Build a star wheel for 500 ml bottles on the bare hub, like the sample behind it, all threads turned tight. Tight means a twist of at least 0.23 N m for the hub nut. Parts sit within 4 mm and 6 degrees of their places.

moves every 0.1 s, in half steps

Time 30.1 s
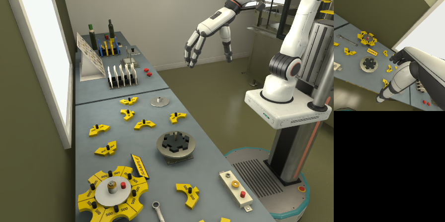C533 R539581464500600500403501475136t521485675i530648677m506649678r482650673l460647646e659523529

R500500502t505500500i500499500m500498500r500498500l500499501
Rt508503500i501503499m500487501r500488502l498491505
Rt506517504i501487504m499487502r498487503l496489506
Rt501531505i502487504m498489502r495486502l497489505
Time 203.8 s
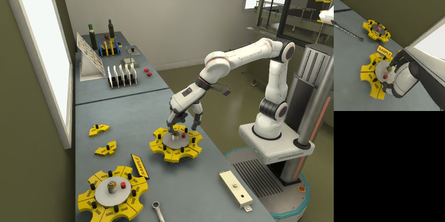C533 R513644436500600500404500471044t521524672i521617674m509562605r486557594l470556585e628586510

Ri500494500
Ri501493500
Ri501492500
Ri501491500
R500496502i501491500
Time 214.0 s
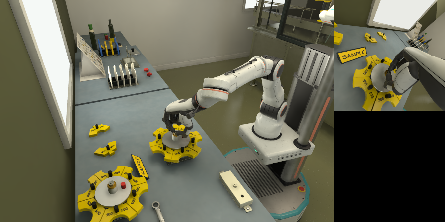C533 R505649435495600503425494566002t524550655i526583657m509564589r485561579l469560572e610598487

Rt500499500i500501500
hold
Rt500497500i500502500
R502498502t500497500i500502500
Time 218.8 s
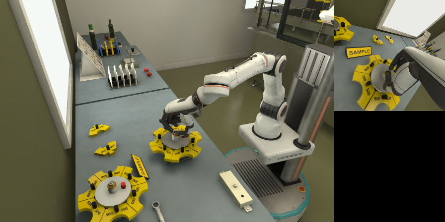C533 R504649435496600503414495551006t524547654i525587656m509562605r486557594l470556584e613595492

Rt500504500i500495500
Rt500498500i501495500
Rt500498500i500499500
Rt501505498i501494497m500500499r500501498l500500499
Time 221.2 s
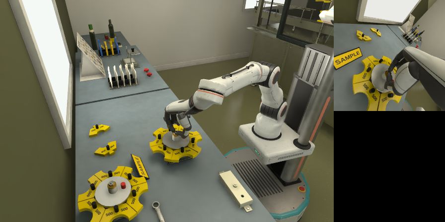C533 R504649435496600504438495578003t521549655i526582657m509564588r486561580l469559572e605604482

R502502502500520500500
R502502502500518498500
R502502502500512498500t507518491
hold
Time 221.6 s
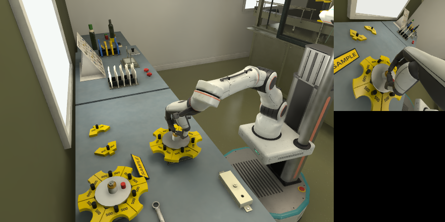C533 R504649435497600504446495584003t521549655i526582657m509564588r486561580l469559572e601608478

hold
Rt506513494i503488494
R502500502t502505498i501496498
Rt500499500i500501500
R500500502t499498500
Rt500497500i499502500
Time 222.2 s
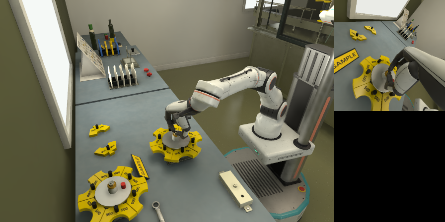C533 R504649435497600504446495584005t520548655i526583657m509564588r486561580l469559572e601609478

Rt500497500i499502500
R502496502t501494501i499507500m500499503r500499502l500499502
R500490502498500498500t502488502i498513500m500499508r500500505
R500486502t502485501i498516500m500500510r500498505l501497507
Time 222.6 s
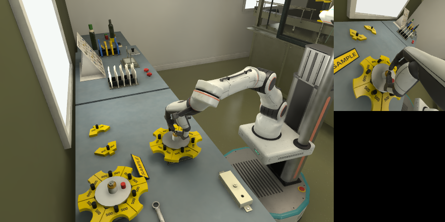C533 R505649434498600504446495584011t521543655i525588657m509563590r486560581l469559573e600609478

R500484504496500498500t498485510i497516509m500500509r500497509l501499504
R500484502496500498500t498487516i498514517m499500508l502497505
R500482504496500498500t499492515m499499506r500499507l501498504
R500486502t499495508m500499504r500500503l501498504
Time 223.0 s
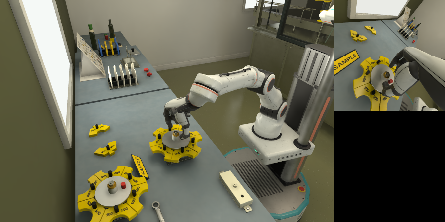C533 R504646434499600501446499584042t520523670i522611672m509562603r486557591l470555580e599610478

R500488502498500498500i500500502r500500503
R500492502t499500501m500500501l500500502
Rt502500500l500501502
Rt502501499
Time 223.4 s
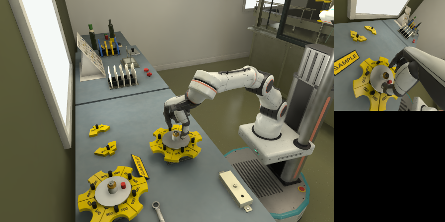C533 R504644434500600500446500584043t519522673i522611674m509562605r486557594l470554583e598611477

Rt502501499
Rt501500500i500497495
R502498502500496500500t500503495i501492485
R502498502500490500500t501508486i502489483
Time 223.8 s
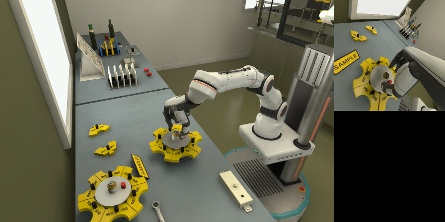C533 R504644434500600500445500583037t522525670i522603664m509562605r486557594l470555584e598611477

R502496502500480502500t501511483i502490489
R500496502500472502500t502510487i502490496
R500498502498468502500t502509494i501494499
R500498502498464502500t501507499i500494500
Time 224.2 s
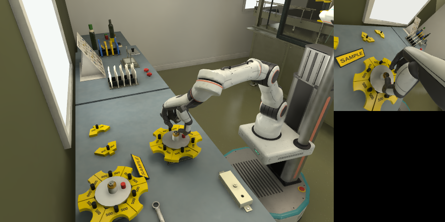C533 R504645434500600501428499569018t524538655i525593657m509562605r486557594l470555584e604603483

R502496502500462502500i500495500
R502496502500462502500t500503500
R500498502498462504500
R500496504498462504500t500502500
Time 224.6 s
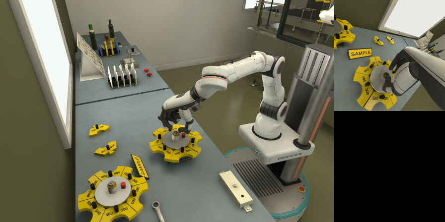C533 R504645434499600501411498545012t524542655i525589657m509562605r486557594l470555584e612596491

R500496504498462502500t500503500
R500498504498464502500t500499500
R502498504498464502500t500501499i500496499m500500499r500500499
R502496504498462504500t500501500i500499500m500500501r499500500
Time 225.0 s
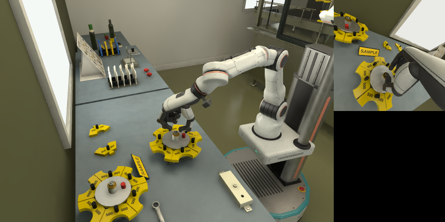C533 R504645434498600501402498519010t524543654i525588657m509562604r486557593l470555584e617591498

R500496504498462504500t500502499i500498499m500500501
R500498504498462502500t500502500i500501500
R500498504498462502500
R500496504498464502500
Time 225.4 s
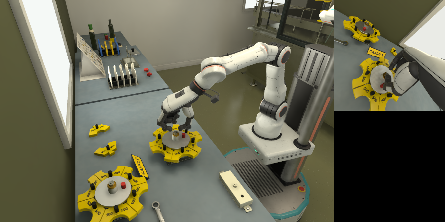C533 R503645434497600500401497489009t524545654i525589657m509561605r485557594l469555584e621589504

R500496504498464502500i500499500r501500500
R500498504498462502500i500499500
R500498504498464502500
R498498504498466502500
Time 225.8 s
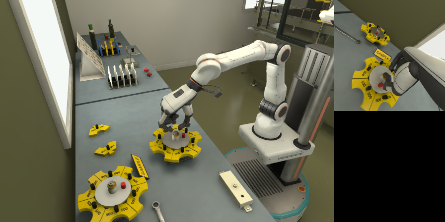C533 R503645434496600499407495463008t524545654i525589657m509561605r486557594l470555584e623588507

R498496504498470502500
R500498504498476500500
R500498504498484500500
R500500504498490500500
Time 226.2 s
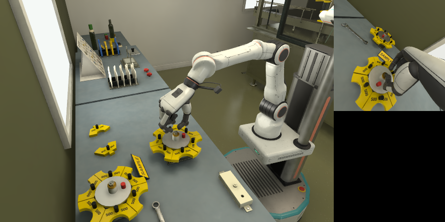C533 R503645434495600498415495448008t524545654i525588657m509561605r486557594l470555584e622588508

R502504502
R502508502
hold
hold
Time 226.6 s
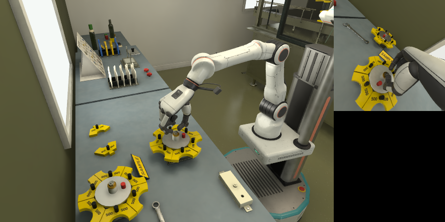C533 R503646434496600497415495447008t524545654i525588657m509561605r486557594l470555584e622588508

hold
R502498502
hold
R504502502
R504504502
R504504500
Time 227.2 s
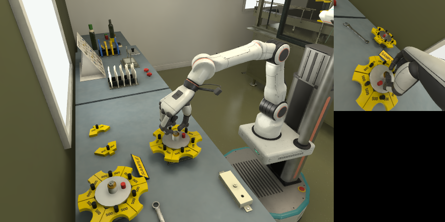C533 R503647434495600497415495447008t524545654i525588657m509561605r486557594l470555584e622588509

R504506500
R502508502
R502508504
R502506502
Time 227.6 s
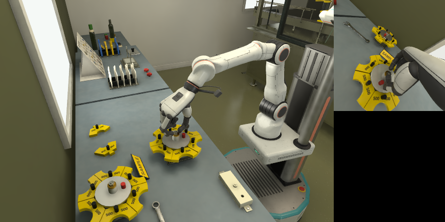C533 R504649434496600497415495447008t524545654i525588657m509561605r486557594l470555584e622587509

R500506502
R500506502
R502498502
Rt500499501
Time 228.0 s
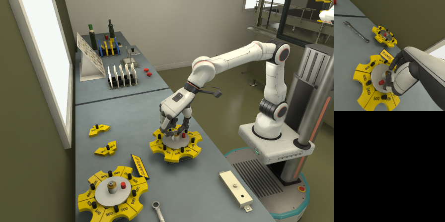C533 R504650434495600497415495447008t524546654i525588657m509561605r486557594l470555584e622587509

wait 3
Rt500499501
Rt500501501i500498500
Rt500504501i500495500
R500500502t500504500
R500502502t500499500i501494500
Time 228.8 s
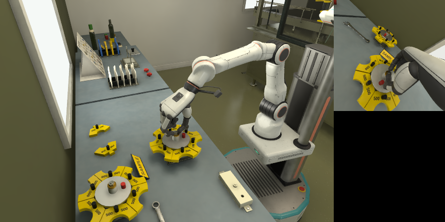C533 R504649434495600497415495447004t524548655i525585657m509561605r486557594l470555584e622587509

Ri501494500
Rt500500499i500498499
Rt501508497i501493496m500500497r499500497l501501498
Rt502516493i503487492m500499495r500500496l501501496
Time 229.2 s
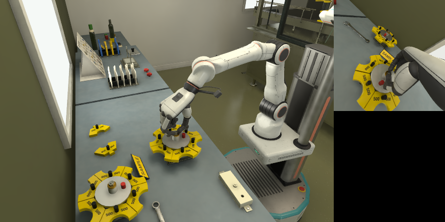C533 R504650434495600497415495447002t524548654i526581656m509561604r486557592l470556583e622588509

Rt502518492i503485491r500500496
Rt502516493m500500495r500500496l501501496
Rt502517493i502485492m500500495r500500496l501501497
Rr500500496l501501497
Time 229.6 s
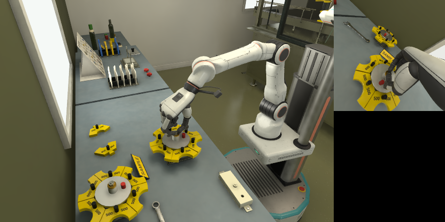C533 R504650434496600497415495447001t524549654i526581656m509561597r486557587l470557578e622587509

Rm500500496r500501496l500501497
Rm500500496r500501496l500501497
hold
Rm500501496r499501496l500501497
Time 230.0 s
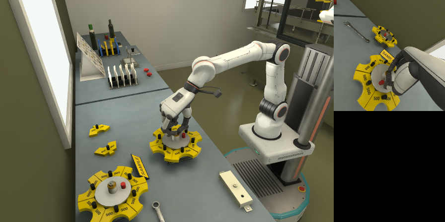C533 R504650434496600497415495447001t524549654i526581656m509561593r486558583l470558575e622587509

R500500502500506500500
R500500502500514500500
R502500502500518500500t503517492m500502498r500502499l500501499
R502500504500518500500
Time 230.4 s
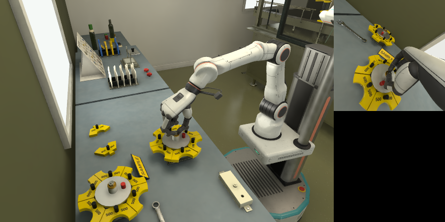C533 R504650434496600498410495456002t523549654i526581656m509563589r486559580l469560573e623587508

R502500504500518500500
R500500504500518502500r499502499
R500500504500514502500
hold
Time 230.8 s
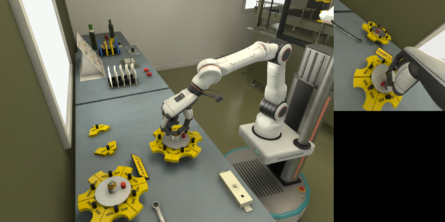C533 R504650434494600498406494465003t521549654i526582656m509564589r485561580l469560572e624587508

hold
R500500504500508498500
R500500504500514498500
R501500506500518500500
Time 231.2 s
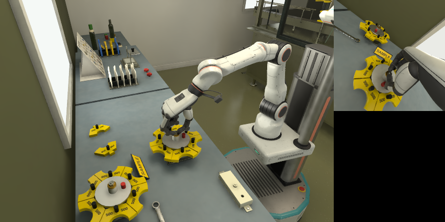C533 R504650434495600498404495471003t520549654i526582656m509564589r485561579l469560572e624587507

R501500506500518500500
Rt508518492
hold
hold
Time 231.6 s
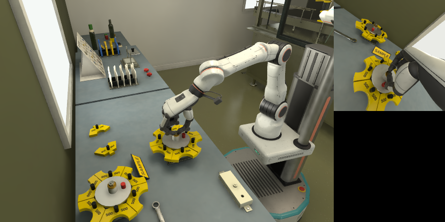C533 R504649434495600499403495476003t520548654i526582656m509564589r485561579l469560572e624587507

R501500506500508500500
R501500506500514500500
R501500506500516500500
R503500506500516500500
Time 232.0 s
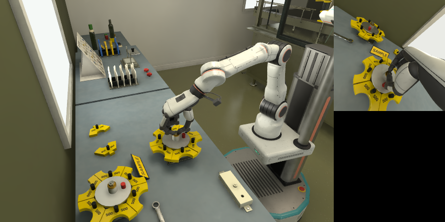C533 R504649434494600499401494485003t521548654i526582656m509564589r485561579l469560572e623588506

hold
hold
hold
R503502506500510500500
R503502506500516500500
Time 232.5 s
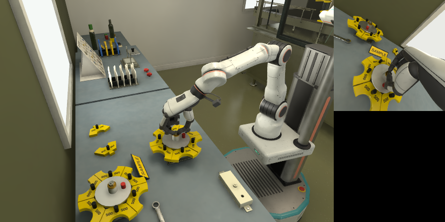C533 R504649434494600499401494488003t521549654i526582657m509564589r485561579l469560572e623588505

R503502506500512500500t508518492
hold
hold
R503500506t506514494i502488494
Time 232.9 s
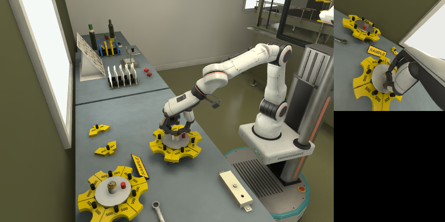C533 R504649434494600500400494494003t522549654i526582657m509564589r485561579l469560572e623588505

Rt502505498i501496498
Rt499499500i500501500
Rt499498500
R500500504t499497500i499502500
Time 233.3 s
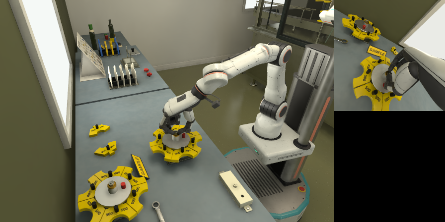C533 R504649434494600500400494494004t522548654i526583657m509564589r485561579l469560572e623588505

Rt500497500i500503500
R500494502500500498500t500494501i499507500m500499503r500499502l500499502
R502490502500500496500t501488501i498514500m500499508r500500505l500500504
R502484502500500496500t501485502i498516499m500497511r500499506l500498505
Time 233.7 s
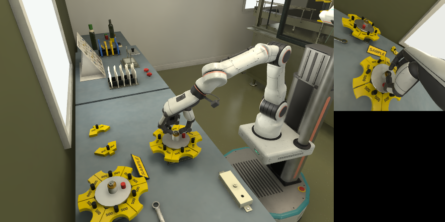C533 R504649434496600500400496495014t522541655i525591657m509563592r485560582l468559574e622588504

R502482502500500496500t498485511i497516510m500498510r501495506l501497508
R500482502t498487518i497514518m500500508r500496506l501498505
R500482502500500496500t498488516m500501505r500500505
R502484502t500495507m500501503r500501505l501500502
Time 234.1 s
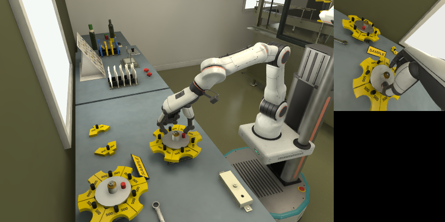C533 R504646434498600500400498495040t520524669i521610671m509561603r486556589l469557581e621589503

R502486502502500498500r500500503
Rt500502500i501500500m500500501r500500503
Rt501501500r500500502l500499502
Rr500500501
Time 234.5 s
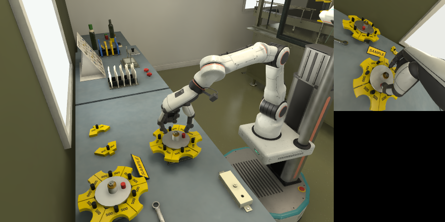C533 R504644434500600500400500495043t521522673i521611674m509562605r486557593l469556583e620589503

Rt500502499l501499501
R500496502498500500500t499498502i500503504
R500486504496500498500t502493504i500506504
R503472506492500499500
